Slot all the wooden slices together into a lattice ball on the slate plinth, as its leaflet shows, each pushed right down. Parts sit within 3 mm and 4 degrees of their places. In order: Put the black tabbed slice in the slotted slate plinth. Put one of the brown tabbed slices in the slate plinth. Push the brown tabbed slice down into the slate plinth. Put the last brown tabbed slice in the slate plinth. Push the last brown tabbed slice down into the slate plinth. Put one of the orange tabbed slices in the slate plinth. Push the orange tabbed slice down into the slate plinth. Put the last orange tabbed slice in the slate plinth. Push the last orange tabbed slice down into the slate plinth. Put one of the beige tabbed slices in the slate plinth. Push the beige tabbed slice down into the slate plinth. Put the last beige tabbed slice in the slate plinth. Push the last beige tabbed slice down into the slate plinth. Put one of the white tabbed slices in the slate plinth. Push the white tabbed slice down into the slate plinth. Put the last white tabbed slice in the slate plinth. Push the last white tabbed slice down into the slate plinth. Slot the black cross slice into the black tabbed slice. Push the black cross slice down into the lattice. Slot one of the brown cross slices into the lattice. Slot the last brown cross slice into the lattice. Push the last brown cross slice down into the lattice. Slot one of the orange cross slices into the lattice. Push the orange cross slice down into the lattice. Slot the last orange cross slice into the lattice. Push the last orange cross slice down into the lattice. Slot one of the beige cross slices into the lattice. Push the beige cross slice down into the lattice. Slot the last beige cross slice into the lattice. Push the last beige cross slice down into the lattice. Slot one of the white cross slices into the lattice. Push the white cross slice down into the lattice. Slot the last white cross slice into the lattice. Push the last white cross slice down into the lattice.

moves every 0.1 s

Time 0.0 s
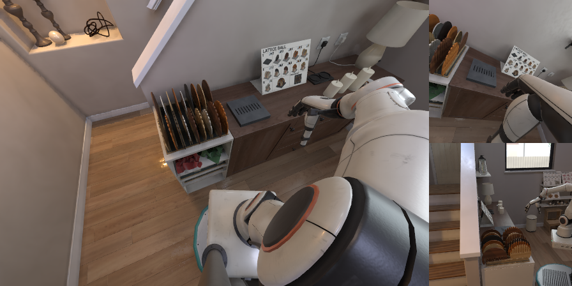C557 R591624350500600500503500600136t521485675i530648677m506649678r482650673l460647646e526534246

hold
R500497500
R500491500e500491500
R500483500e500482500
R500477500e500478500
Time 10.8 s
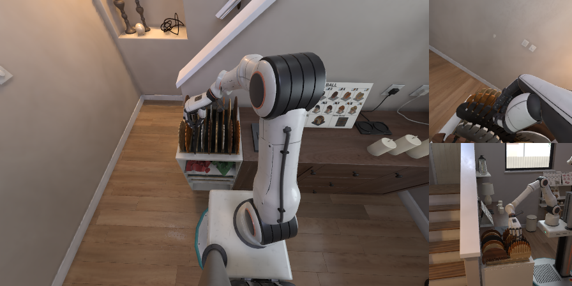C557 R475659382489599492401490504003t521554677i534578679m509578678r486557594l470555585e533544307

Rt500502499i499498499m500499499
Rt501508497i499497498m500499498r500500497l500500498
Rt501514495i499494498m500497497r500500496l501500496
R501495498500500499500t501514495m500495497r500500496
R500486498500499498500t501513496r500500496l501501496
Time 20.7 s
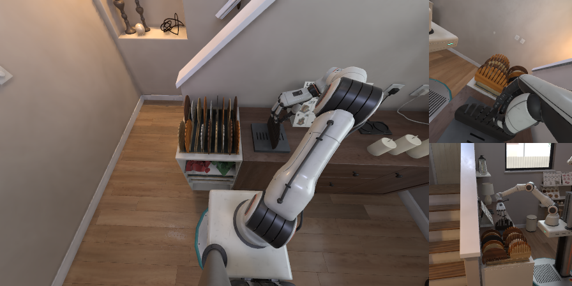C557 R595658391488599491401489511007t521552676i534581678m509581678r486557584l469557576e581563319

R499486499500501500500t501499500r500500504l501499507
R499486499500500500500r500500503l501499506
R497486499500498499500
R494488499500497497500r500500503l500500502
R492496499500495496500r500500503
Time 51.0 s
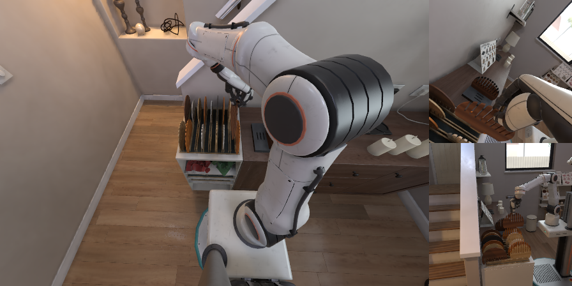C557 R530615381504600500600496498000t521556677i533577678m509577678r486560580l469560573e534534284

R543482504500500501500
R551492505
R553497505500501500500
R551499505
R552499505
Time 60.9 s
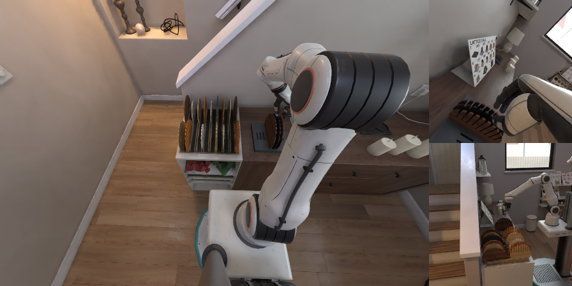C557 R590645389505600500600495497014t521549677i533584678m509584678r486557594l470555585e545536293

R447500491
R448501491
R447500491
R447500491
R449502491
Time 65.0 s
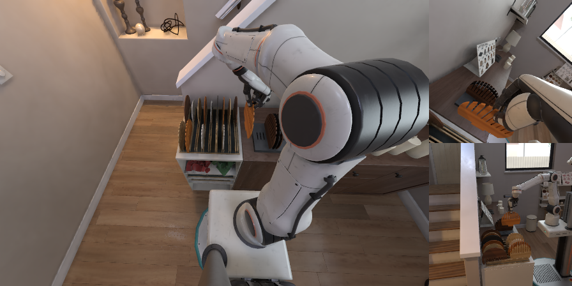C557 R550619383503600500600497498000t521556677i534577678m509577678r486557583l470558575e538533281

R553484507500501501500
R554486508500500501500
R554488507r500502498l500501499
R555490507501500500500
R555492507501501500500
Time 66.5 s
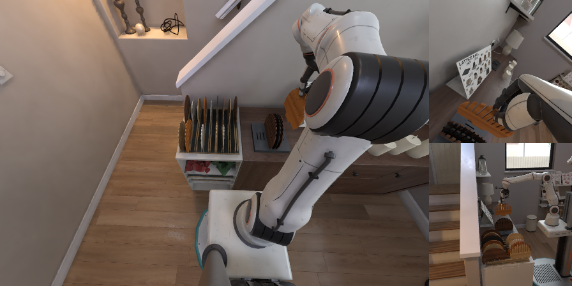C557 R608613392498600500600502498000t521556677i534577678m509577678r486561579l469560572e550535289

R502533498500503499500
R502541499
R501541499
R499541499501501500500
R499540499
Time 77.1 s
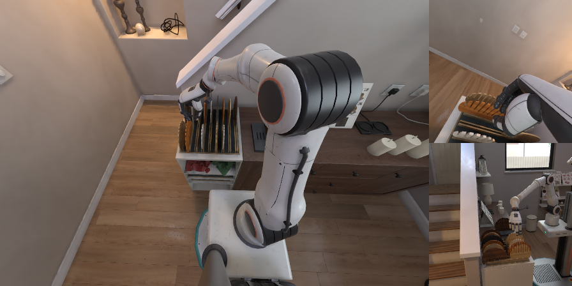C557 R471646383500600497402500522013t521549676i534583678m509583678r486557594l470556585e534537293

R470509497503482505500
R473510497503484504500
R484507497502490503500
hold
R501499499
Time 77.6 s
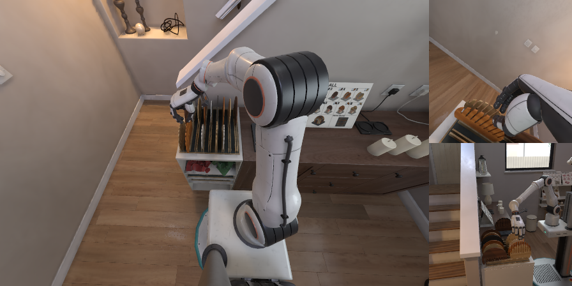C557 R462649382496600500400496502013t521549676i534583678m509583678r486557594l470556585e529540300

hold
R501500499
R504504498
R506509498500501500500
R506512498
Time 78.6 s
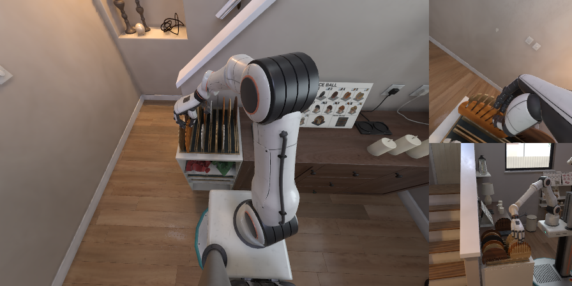C557 R464660382496600500400496503013t521549676i534583678m509583678r486557594l470556585e529542304

R501506499
hold
hold
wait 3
R502499499
hold
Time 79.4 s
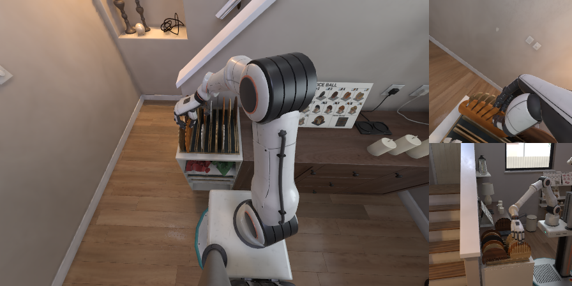C557 R464661382496600500400496503013t521549676i534583678m509583678r486557594l470556585e529543305

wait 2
Rt500504500i500495500m500495500
hold
Rt500504500i500494500m500495500
Rt500504500i500494500m500495500
Rt500504500i500495500m500495500
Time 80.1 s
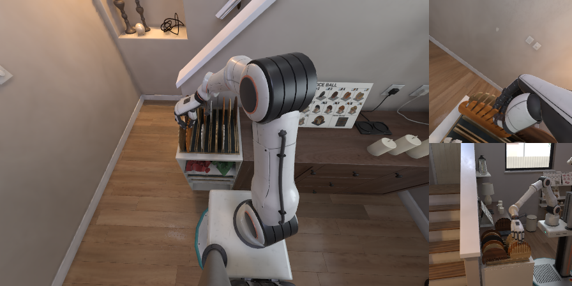C557 R464661382496600500400496503004t521553676i534578679m509578678r486557594l470556585e529543305

Rt500501499i500498499m500499499
Rt501507498i499497498m500498498r500500498l500500498
Rt501512496i498495497m499496497r500500496l500500496
R501493498t502514495i498494497m499495497r500500496l501500496
R501484498t501513496i498492498m499494498r500500496l501501496
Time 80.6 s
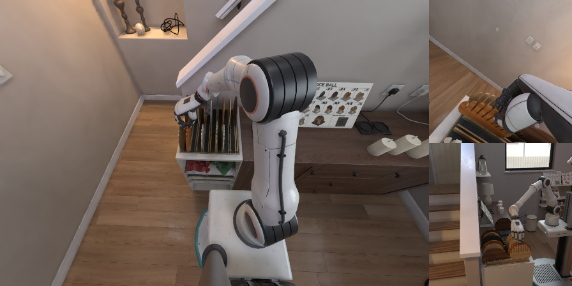C557 R464661382496600500400496503000t521555676i533576678m508576677r486557590l470556581e529543304

R501474499r499500496l501501496
R501469499r499500496
R502461499t502513496i499493497r500501496l500501497
R502452498i499494497r500501496l500501497
R503447499
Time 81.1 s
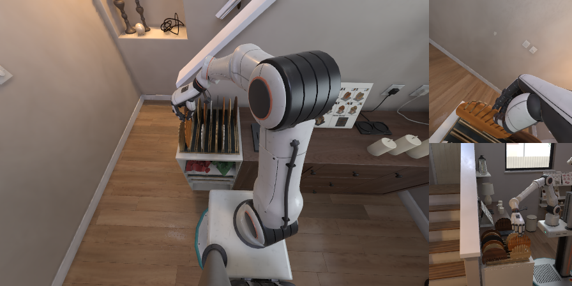C557 R464642382495600500400495503000t521554676i534575678m508576678r486558584l470558576e531538296

R507446499m500494497r500501496l500501497
R519454500
R533461502499500499500
R544472503r499502498l500501499
R550479504499500499500
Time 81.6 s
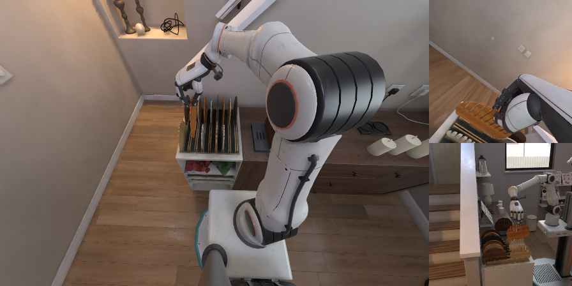C557 R477619383496600501400496503000t521554676i534575678m509576678r486559580l469559573e537535289

R552485504499500498500
R553487504
R553489504
R553493504499500498500
R555496504
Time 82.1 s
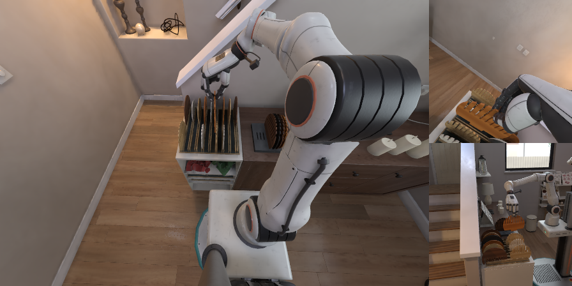C557 R505613386497600501400497504000t521554676i534575678m509576678r486560580l469560573e542535288

R554498504499499498500
R556499504499499497500
R555501504
R554501504
R554501504499500498500
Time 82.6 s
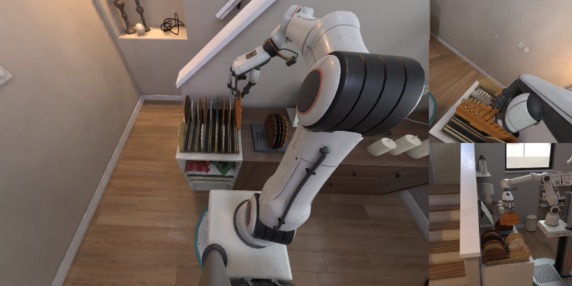C557 R534612388498600501400498503000t521554676i534575678m509576678r486560580l469560573e549536292

R553500504
R554500504499500497500
R554501503
R554501503
R554501504500499498500
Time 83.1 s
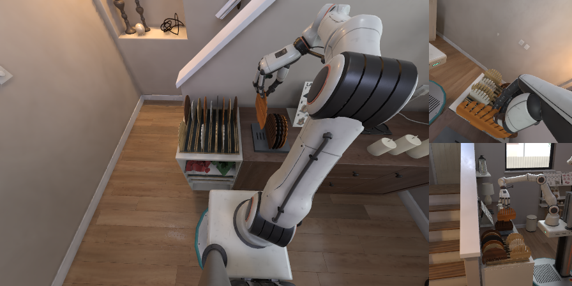C557 R563612391500600500400500503000t521554676i534575678m509576678r486560580l469560573e558541300

R554501504
R541500502499500498500
R519500501
hold
R499500499
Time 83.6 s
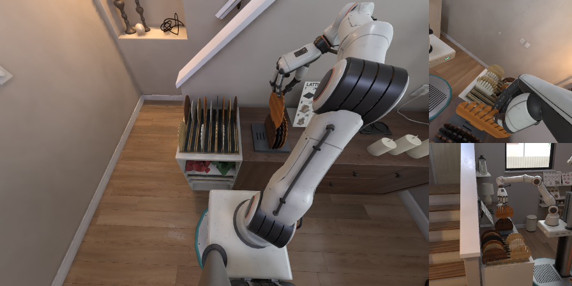C557 R580612393502600500400502502000t521554676i534575678m509576678r486560580l469560573e565546306

hold
hold
hold
R499499499
hold
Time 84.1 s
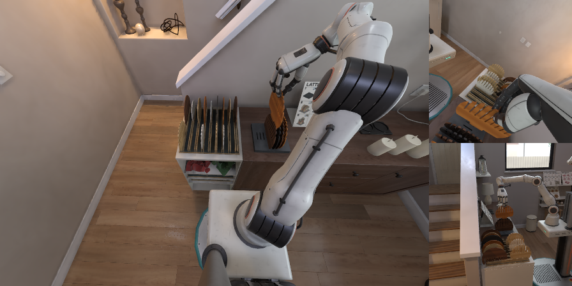C557 R580612393503600499400503502000t521554676i534575678m509576678r486560580l469560573e565546306

R499500499
hold
R499499499
R499501498
R500516496502502500500
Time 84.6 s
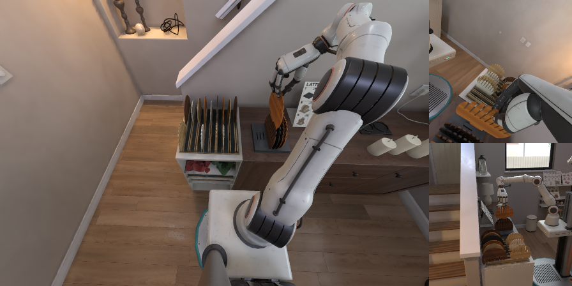C557 R580613393503600499400503502000t521554676i534575678m509576678r486560580l469560573e565546306

R501532495503503501500
R501541496
R501542497501501500500
R501541498
R502540498
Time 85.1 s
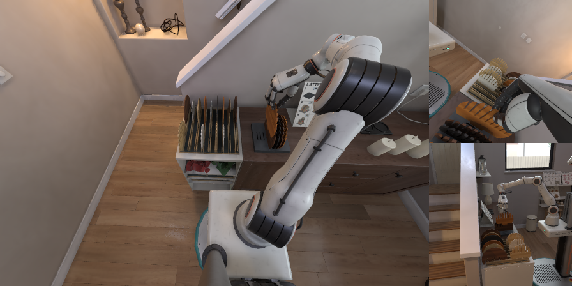C557 R580634392502600501400502506000t521554676i534575678m509576678r486560580l469560573e566546306

R502539499
R501537499
R500527498
R500517498
R500513498
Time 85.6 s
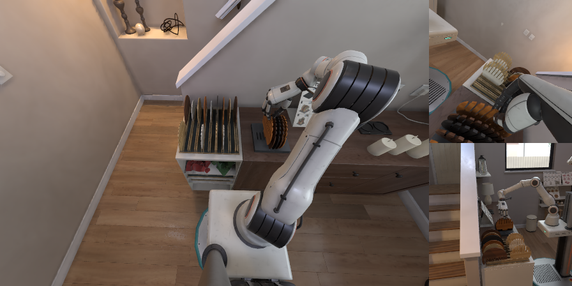C557 R581652391502600501400502506000t521554676i534575678m509576678r486560580l469560573e568549310

R499511499
R499506499501500500500
hold
hold
hold
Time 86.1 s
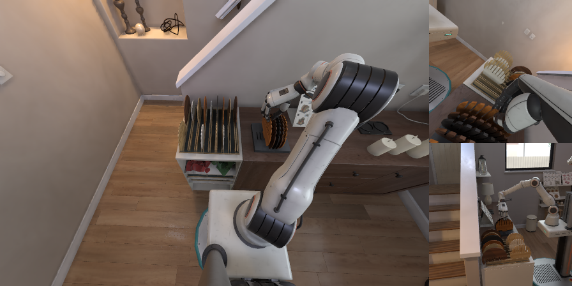C557 R581655391502600502400502506000t521554676i534575678m509576678r486560580l469560573e568549310

R500501499500501500500
R500502499
R500503499
R500503499
R500503499
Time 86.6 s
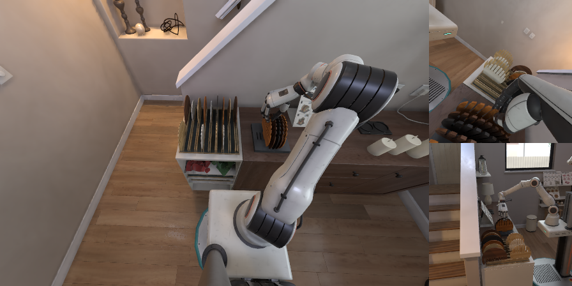C557 R581656391502600502400502506000t521554676i534575678m509576678r486560580l469560573e569550310

R500503499
hold
hold
hold
R500500499i498495498m500493496r500501500
R501501499500500501500
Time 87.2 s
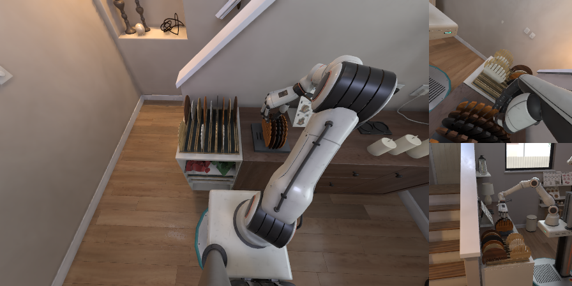C557 R581658391502600502400502506000t521554676i534575678m509576678r486560580l469560573e569550311

R502502499
R502501499501500501500
R502501498
R502501498
R501501499500500501500
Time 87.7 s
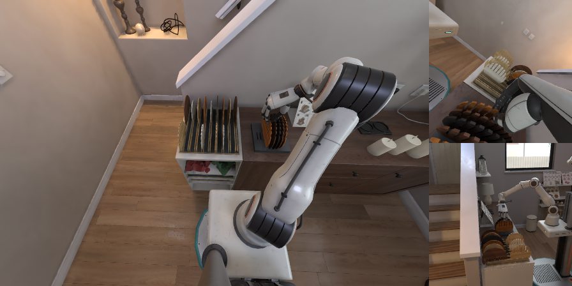C557 R582659391500600503400500506000t521555676i533575678m510576678r486561580l469560573e570551311

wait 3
Rt501507498i500497499m499497498
Rt501500500i500499500m500499500
Rt500499500i500501500m500501500
Rt500498500i499502500m500501500
Rt500498500i500503500m500502500
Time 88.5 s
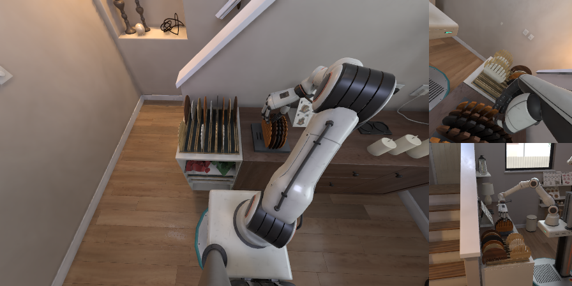C557 R582659391499600503400499506003t521552677i533577678m509578678r486561580l469560573e570551312

Rm500502500
hold
hold
R500496499
R500490499
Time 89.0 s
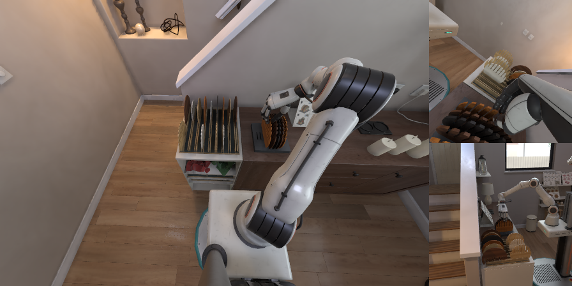C557 R582659391499600503400499506007t521551677i533579678m509580678r486561580l469560573e570551312

R499486499
R499485499i500502500m500502500r500499502l500499502
R498489499499499501500t500501500r500498506l501497507
R497495500498498503500r500498505l500498504
R497502500497497504500r500498509l501498507
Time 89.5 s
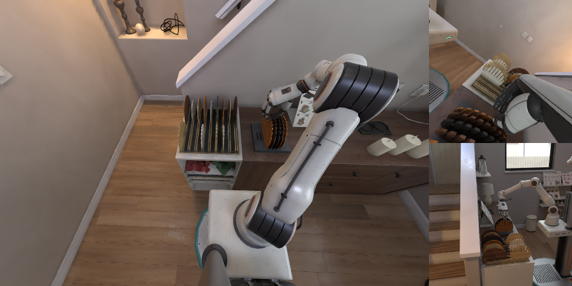C557 R581653392497600502400497505008t521552677i533581678m509581678r486559585l469557578e570551311

R498505499l501499506
R499506499t500499500r500499506l501499505
R499505499r500500503
R500503499r500500502l501499502
R500501499
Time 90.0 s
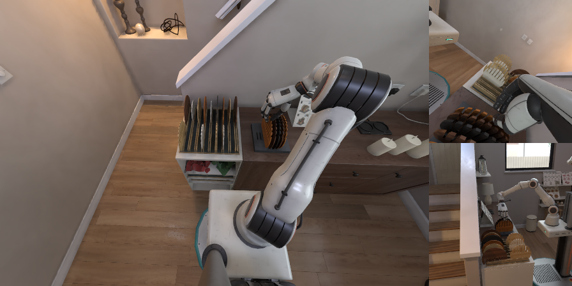C557 R581656391495600500400495503008t521552676i533581678m509581678r486557593l470555584e571553313

hold
hold
R497482499t500496501i500502500m500502500
R491465498
R474469497i500502500
R456487496t500499500
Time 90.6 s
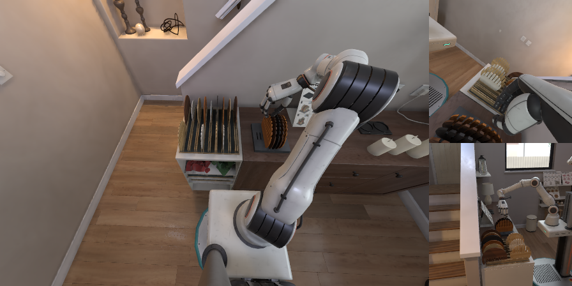C557 R575646391495600500400495503013t521549677i533583678m509583678r486557593l470555585e567548310

R447497497t500501500
R445499496
R446499495
R445500495
R444500495
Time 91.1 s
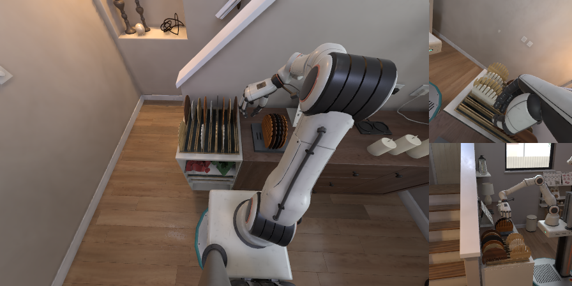C557 R546646389496600499400497503012t521550677i533583678m509583678r486557593l470555585e555542304

R445500495
R445500495
R446500495
R446500495
R446500495
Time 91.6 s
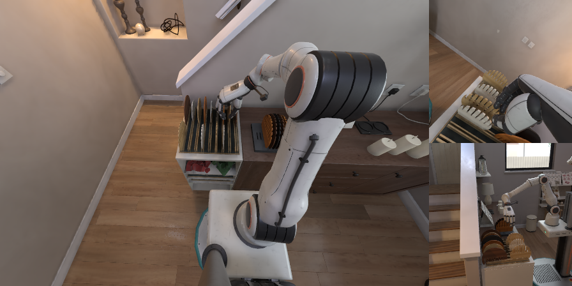C557 R517647387497600499400497503012t521550677i533583678m509583678r486557593l470555585e546539299

R446500496
R445500495
R446500495
R446500495
R445501496
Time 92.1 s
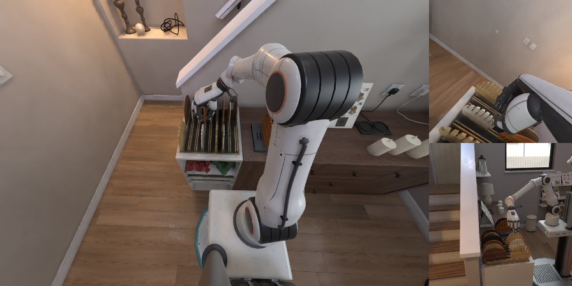C557 R487648385497600499400497503012t521550677i533583678m509583678r486557593l470555585e537539299

R447501496
R448502496
R450504496
R453508496
R459512496
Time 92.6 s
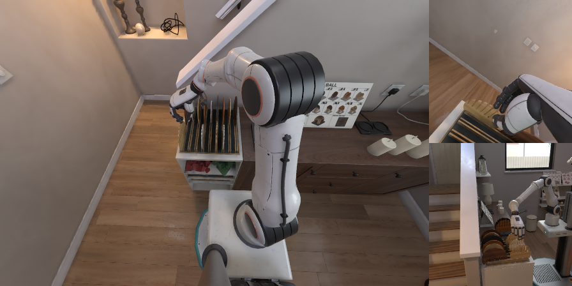C557 R459650383497600499400497503012t521550677i533583678m509583678r486557593l470555585e528541302

R476508497
hold
hold
hold
hold
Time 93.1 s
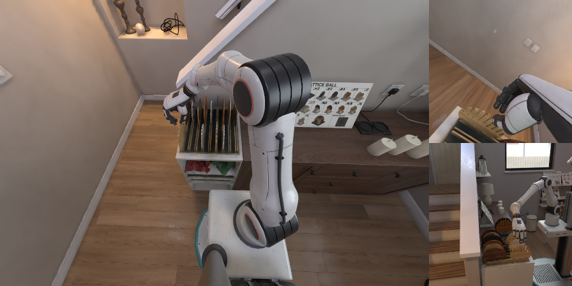C557 R453652382496600500400496504012t521550677i533583678m509583678r486557593l470555585e526542303

hold
hold
R502499499
hold
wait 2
R501506499
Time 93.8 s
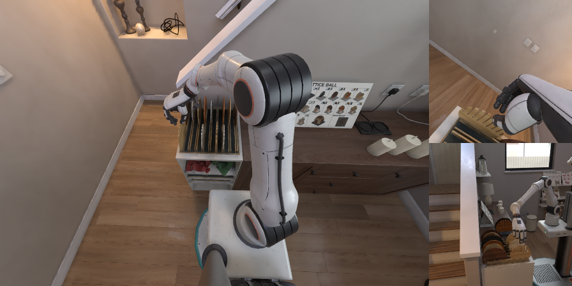C557 R453653382496600500400496504012t521550677i533583678m509583678r486557593l470555585e526542303

R501513499
R501517499
R502516499
R502516499
R502514499
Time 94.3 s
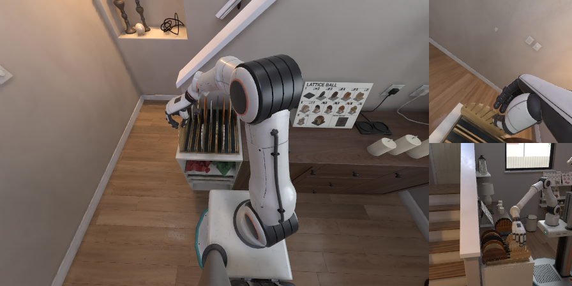C557 R453661382496600500400496504012t521550677i533583678m509583678r486557593l470555585e524545306

R501508499
R501502499
hold
hold
Rt500504500i500497500m499497500
Rt500506500i500494500m499494500
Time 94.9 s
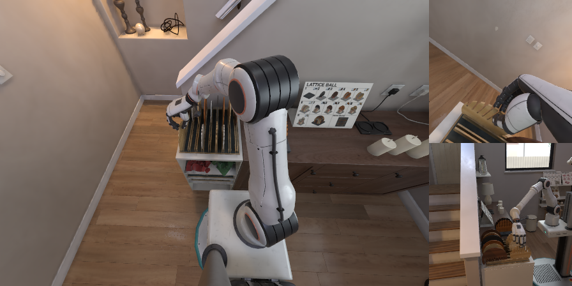C557 R453664382496600500400496504009t521552677i533582678m509582678r486557593l470555585e524545307

Rt500506500
Rt500506500i500494500m500494500
R501497499t500502499i500499499m500499499
R501490499t501507497i499497498m500497498r500500499l500501498
R501480499t501513495i499495498m500495497r500500496l501500496
